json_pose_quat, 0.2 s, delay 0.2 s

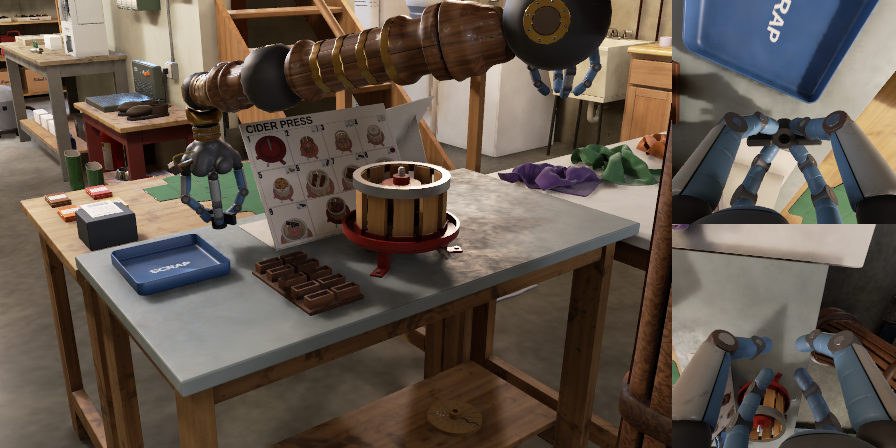R 498 -414 330, 0 0 -100, -71 70 1, 50, tips 0 -35 179, 35 0 179, 0 35 179, -35 0 179. L 900 285 75, 0 -6 -100, 45 89 -6, 28, tips 0 24 177, 24 0 177, 0 -24 177, -24 0 177. Camera -432 1005 605, 73 -58 -35, -63 -78 -1
{"right": {"position": [0.498, -0.414, 0.330], "rotation": [0.000, 0.385, -0.923, -0.003], "gripper": 0.050, "thumb": [0.000, -0.035, 0.179], "index": [0.035, 0.000, 0.179], "middle": [0.000, 0.035, 0.179], "ring": [-0.035, 0.000, 0.179]}, "left": {"position": [0.900, 0.285, 0.075], "rotation": [0.006, 0.232, 0.972, -0.030], "gripper": 0.028, "thumb": [0.000, 0.024, 0.177], "index": [0.024, 0.000, 0.177], "middle": [0.000, -0.024, 0.177], "ring": [-0.024, 0.000, 0.177]}}

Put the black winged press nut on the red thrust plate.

{"right": {"position": [0.497, -0.415, 0.330], "ring": [-0.036, 0.000, 0.179]}, "left": {"position": [0.859, 0.277, 0.151], "rotation": [0.005, 0.228, 0.973, -0.034], "gripper": 0.014, "thumb": [0.000, 0.011, 0.171], "index": [0.005, 0.001, 0.167], "middle": [0.000, -0.004, 0.167], "ring": [-0.005, 0.000, 0.166]}}
